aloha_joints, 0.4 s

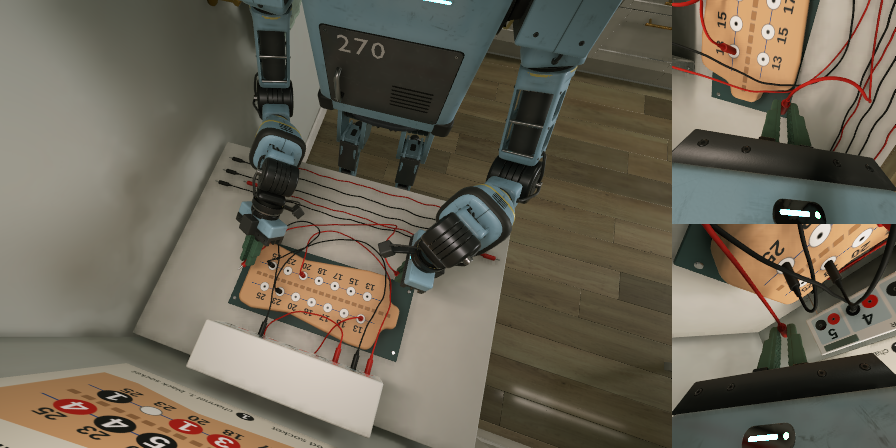R joints 14 9 -25 112 -23 -73 56, 490 -195 110, 78 -19 -60, 39 89 22, 11. L joints 28 15 -23 111 31 -108 125, 421 151 112, 17 -21 -96, -99 -3 -17, 11. Torso joints 519. Base. Camera 580 85 836, -30 -14 -94, -31 95 -5
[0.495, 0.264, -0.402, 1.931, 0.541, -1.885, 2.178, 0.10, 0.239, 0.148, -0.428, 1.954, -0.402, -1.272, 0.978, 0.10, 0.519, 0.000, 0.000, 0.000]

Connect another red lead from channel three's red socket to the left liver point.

[0.492, -0.003, -0.281, 1.823, 0.592, -1.665, 2.357, 0.00, 0.576, 0.141, -0.530, 1.745, -0.045, -1.394, 0.615, 0.00, 0.519, 0.000, 0.000, 0.000]
